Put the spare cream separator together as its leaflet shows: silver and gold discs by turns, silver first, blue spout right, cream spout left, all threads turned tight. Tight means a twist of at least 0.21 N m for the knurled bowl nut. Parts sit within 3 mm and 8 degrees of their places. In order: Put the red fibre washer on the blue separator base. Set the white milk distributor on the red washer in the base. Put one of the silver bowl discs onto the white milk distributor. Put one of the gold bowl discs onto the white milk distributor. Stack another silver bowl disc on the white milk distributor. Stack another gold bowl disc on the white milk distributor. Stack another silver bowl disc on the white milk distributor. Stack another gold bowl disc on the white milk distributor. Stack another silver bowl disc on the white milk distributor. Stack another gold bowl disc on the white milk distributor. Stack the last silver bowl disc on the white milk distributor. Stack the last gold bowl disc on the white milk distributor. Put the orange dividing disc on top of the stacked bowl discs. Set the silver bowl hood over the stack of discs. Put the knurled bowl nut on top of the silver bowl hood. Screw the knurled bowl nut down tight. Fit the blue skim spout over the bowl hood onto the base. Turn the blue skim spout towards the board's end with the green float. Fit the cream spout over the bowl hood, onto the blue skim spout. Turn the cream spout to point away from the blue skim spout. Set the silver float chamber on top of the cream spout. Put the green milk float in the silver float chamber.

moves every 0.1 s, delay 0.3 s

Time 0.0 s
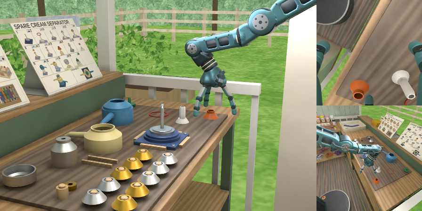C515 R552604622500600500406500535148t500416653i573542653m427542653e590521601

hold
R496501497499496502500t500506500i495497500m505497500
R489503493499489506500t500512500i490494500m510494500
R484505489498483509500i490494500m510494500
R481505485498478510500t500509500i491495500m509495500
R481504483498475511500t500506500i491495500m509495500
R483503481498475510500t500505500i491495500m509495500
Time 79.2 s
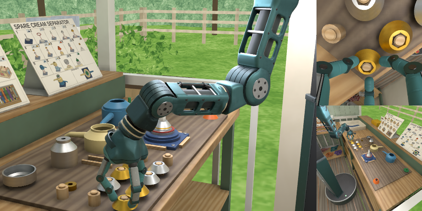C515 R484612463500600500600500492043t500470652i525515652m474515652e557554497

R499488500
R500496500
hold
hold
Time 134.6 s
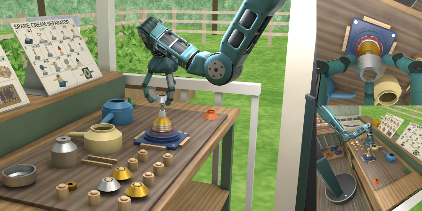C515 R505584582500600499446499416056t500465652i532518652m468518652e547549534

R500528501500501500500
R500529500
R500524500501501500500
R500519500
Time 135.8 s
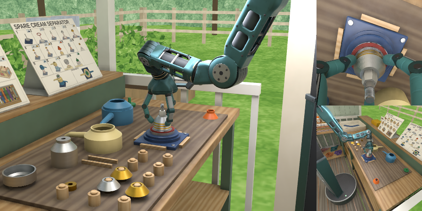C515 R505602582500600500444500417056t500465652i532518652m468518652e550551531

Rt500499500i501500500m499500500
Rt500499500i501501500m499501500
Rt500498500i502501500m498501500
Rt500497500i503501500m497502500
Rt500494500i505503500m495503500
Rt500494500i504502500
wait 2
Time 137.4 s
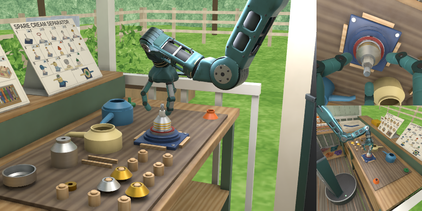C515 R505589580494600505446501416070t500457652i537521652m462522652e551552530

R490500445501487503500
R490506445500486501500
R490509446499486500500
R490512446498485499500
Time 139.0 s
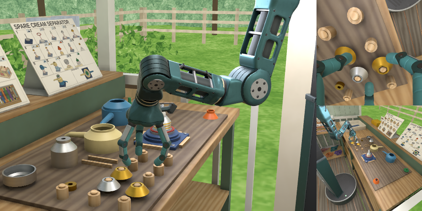C515 R491601490492600499522501402070t500457652i537521652m462522652e559555503

R499502496
R500500501500500500500
hold
hold
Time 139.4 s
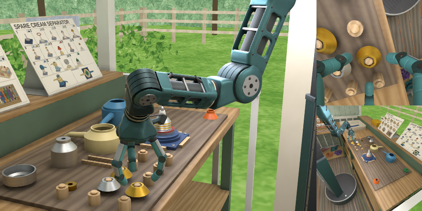C515 R489606479500600500530500405070t500457652i537521652m462522652e551552496

R500510500
R500519500
R500520500
R499516500
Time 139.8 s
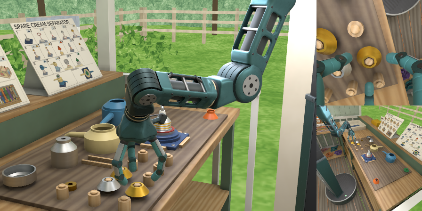C515 R489606480500600500530500405070t500457652i537521652m462522652e551552496

R499513500
R500510500
hold
R501502500
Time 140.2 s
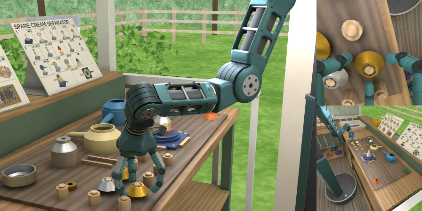C515 R489614480501600500530500405070t500457652i537521652m462522652e551552496

hold
R500500500
Rt500503500i498499500m502499500
Rt500505500i496498500m504498500
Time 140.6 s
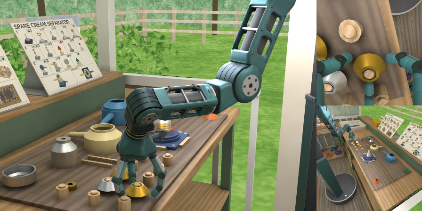C515 R489616480500600500530500405070t500457652i537521652m462522652e551552495

hold
Rt500505500i496498500m504497500
Rt500505500i496498500m504497500
Rt500505500i496498500m504497500
Rt500505500i496498500m504497500
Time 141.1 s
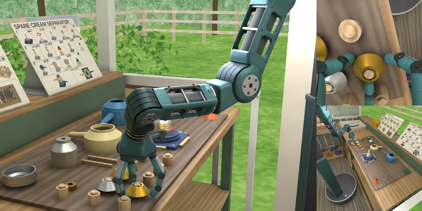C515 R489616480500600500530500405062t500461652i534520652m465520653e551552495

Rt500502499i498499499m502499499
Rm502499499
Rt500501499
Ri498499500
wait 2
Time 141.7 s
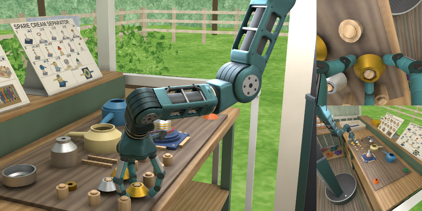C515 R489616480500600500530500405056t500465652i532518652m468518652e551552495

R500487500
R500473502
R502464511
R505462524500501500500
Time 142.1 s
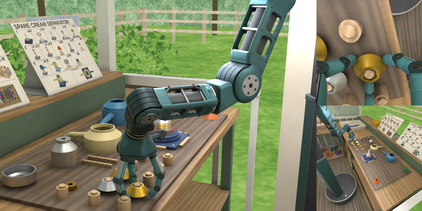C515 R489616480500600500530500405056t500465652i532518652m468518652e551552495

R507466536500502500500
R508472544500503499500
R509477549500504499500
R509481551500504500500
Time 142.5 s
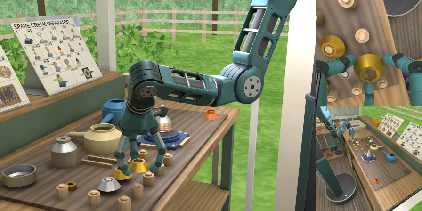C515 R490600486500600500529500404056t500465652i532518652m468518652e553553498

R510484551501505500500
R510485551501506499500
R510487552501506500500
R510489552501506500500
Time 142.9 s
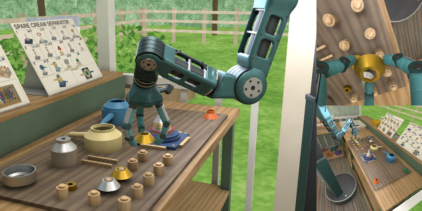C515 R493591508500600499524499403056t500465652i532518652m468518652e557555506

R510490553501506500500
R509490553501506500500
R509492553501506500500
R509493553501505500500
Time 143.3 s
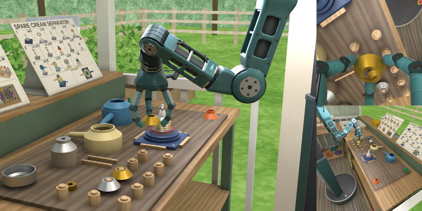C515 R497585531500600499515499401056t500465652i532518652m468518652e559556512

R510495553500505500500
R509496553500504500500
R509498553501503500500
R510501552501502500500
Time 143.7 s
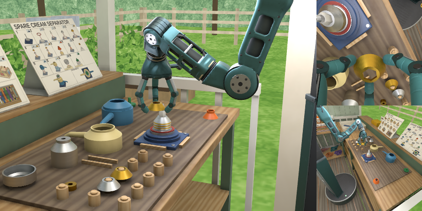C515 R501582554500600499507499400056t500465652i532518652m468518652e558555518

R508506541
R505508529501501500500
R503506515
hold
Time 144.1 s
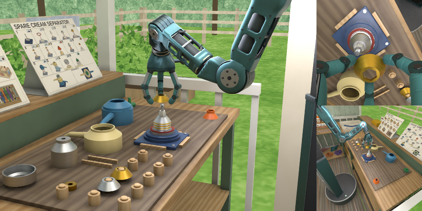C515 R504582576500600499502499400056t500465652i532518652m468518652e555554527

hold
hold
hold
hold
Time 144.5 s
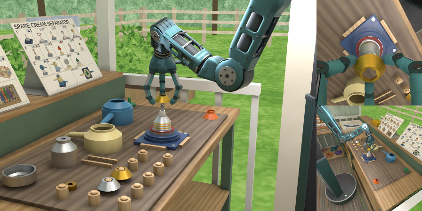C515 R505584582500600499502499400056t500465652i532518652m468518652e555553530

R500513500500502499500
R499526500499503499500
R499529499499503499500
R500524499
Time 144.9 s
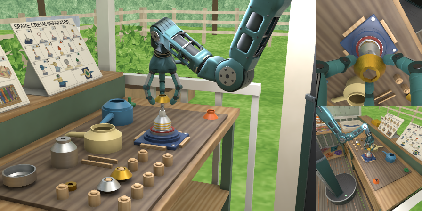C515 R505584582500600500501500400056t500465652i532518652m468518652e555553530

R500519500
R500514500
R500511500
R500510500
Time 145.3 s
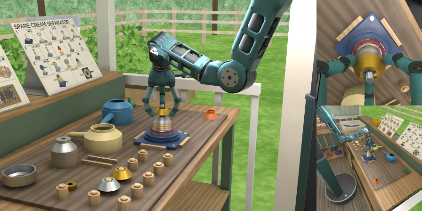C515 R505596582502600499498499400056t500465652i532518652m468518652e556554529

R500506500
hold
hold
Rt500501500
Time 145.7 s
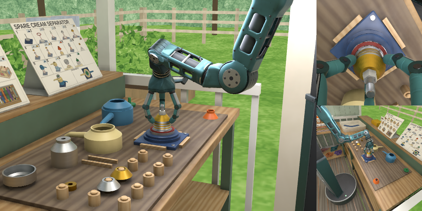C515 R505600582502600499498499400056t500465652i532518652m468518652e557554528

Ri499500500m501500500
Rt500499500i501500500m499500500
Rt500499500i501501500m499501500
Rt500498500i502501500m498501500
Rt500497500i503502500m497502500
Rt500494500i505503500m495503500
Rm496502500
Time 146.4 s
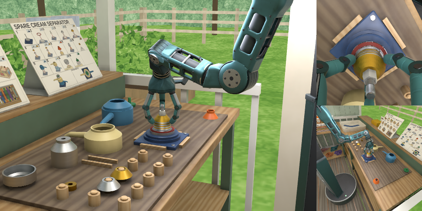C515 R505601582502600499498499400058t500464652i533519653m467519652e557554528

Rt500496500
hold
R500498500
R500488499
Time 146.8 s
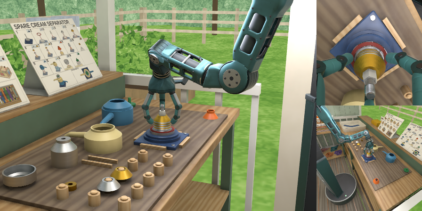C515 R505601582502600499498499400069t500458652i537522653m463521652e557554528

R497478497500498500500
R485479486500493500500
R472486474500488500500
R466494466500486500500
R466499462500485500500
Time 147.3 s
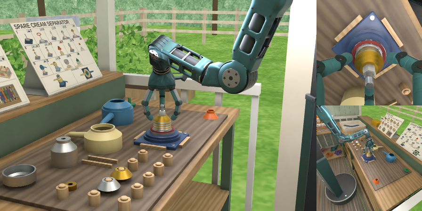C515 R504596581501600499499499400070t500457652i538522653m463521652e556554528

R468503459500484501500
R470505458500484501500
R473506457499485500500
R475506456499485500500
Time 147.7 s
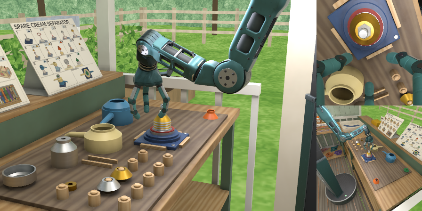C515 R492592568502600500519499402070t500457652i538522653m463521652e552553525

R477507454500485501500
R479507453500485501500
R483508453499485501500
R485508452499485501500
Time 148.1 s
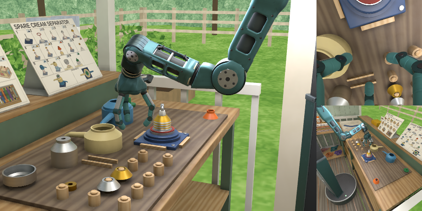C515 R481594551502600500538499408070t500457652i538522653m463521652e549552519

R488509451499485500500
R489508451499485500500
R492509450500485501500
R495509449500485501500
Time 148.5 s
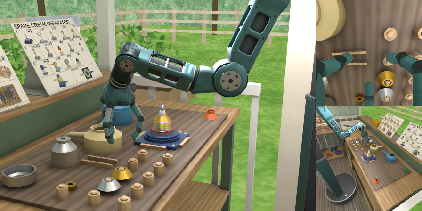C515 R472598528501600500561500421070t500457652i538522653m463521652e548552513

R498509450499486500500
R499509452499487500500
R501508460499489501500
R502506470499491500500
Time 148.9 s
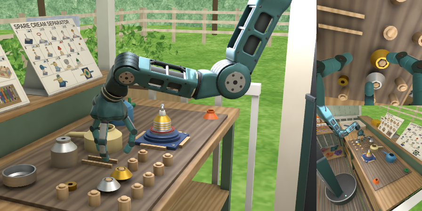C515 R469602509500600501575500434070t500457652i538522653m463521652e547552506

R502503484
hold
hold
R500500501
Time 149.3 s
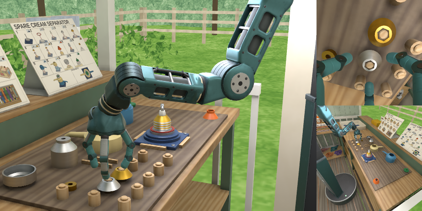C515 R470605490500600500586500449070t500457652i538522653m463521652e547551501

R500502500
R500510500
R500518500
R500520500
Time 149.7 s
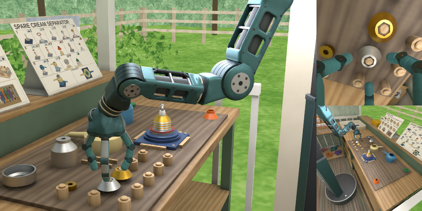C515 R470606487501600500587499451070t500457652i538522653m463521652e547551501

R500517500500499501500
R500513500
R501510500
R500505500
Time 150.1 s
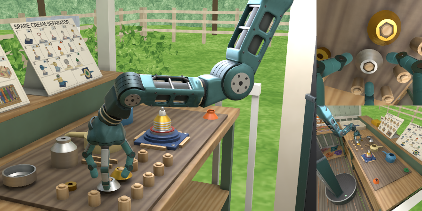C515 R470612487501600500587499451070t500457652i538522653m463521652e547551501

hold
hold
hold
Rt500505500i496497500m504498500
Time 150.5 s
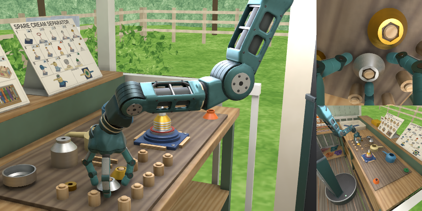C515 R470616487500600500588500452070t500457652i538522653m463521652e548551501

hold
Rt500505500m504498500
Rt500505500i495497500m504498500
Rt500505500i495497500m504498500
Rt500505500m504498500
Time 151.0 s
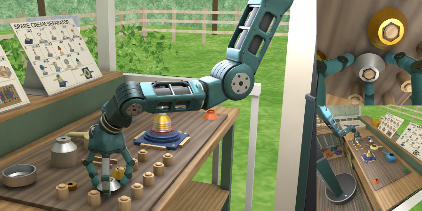C515 R470616487500600500588500452063t500461652i535520653m466520652e548551501

Rt500500499i499500500m504498500
Rt500502499i497498499m502499499
hold
hold
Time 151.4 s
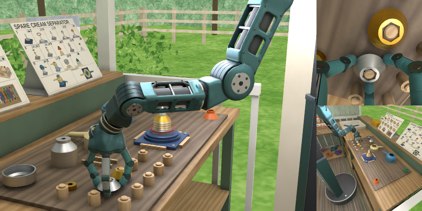C515 R470616487500600500588500452056t500465653i531518653m468518653e548551501

hold
hold
hold
hold
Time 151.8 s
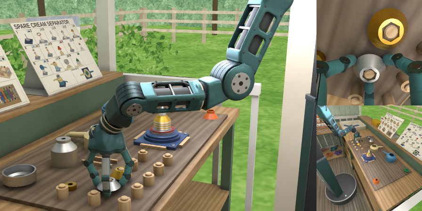C515 R470616487500600500588500452055t500465652i531518653m468518652e548551501

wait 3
R500488500
R501475502500501500500
R505469514500503500500
R510469527500504499500
R515473537500506499500
R517478543500508500500
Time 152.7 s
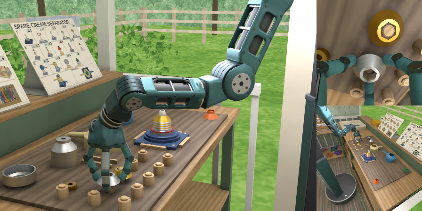C515 R470611487500600500587500451055t500465652i531518653m468518652e548552501

R518481546500509500500
R518483546501509500500
R518485546501510499500
R518486546500510499500
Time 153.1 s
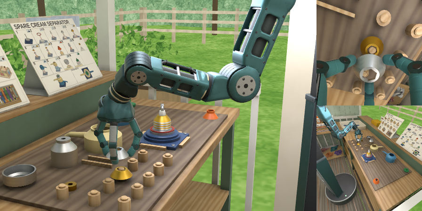C515 R475600500500600500584500445055t500465652i531518653m468518652e554554506

R518486547500511500500
R519487548501511500500
R518488547501511499500
R518489547501512499500
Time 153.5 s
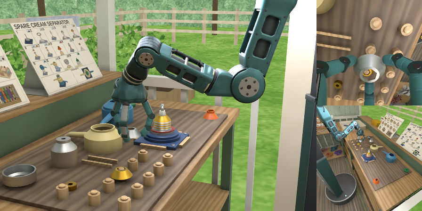C515 R482593520500600500575500434055t500465652i531518653m468518652e559556512

R518489548501512500500
R519490548500512500500
R519491548500512500500
R518492548501511500500
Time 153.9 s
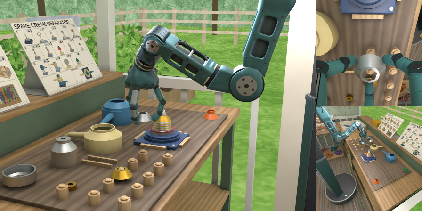C515 R491587543500600500561500421055t500465652i531518653m468518652e560556517

R519494548501511499500
R518497546501510499500
R514502537501508500500
R510506527501506500500
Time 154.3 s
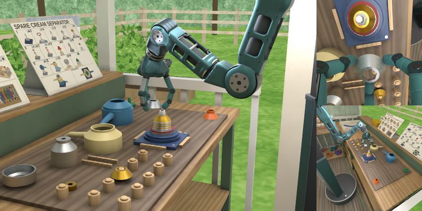C515 R498583565499600499546500411055t500465652i531518653m468518652e559555523

R506505514
hold
hold
hold
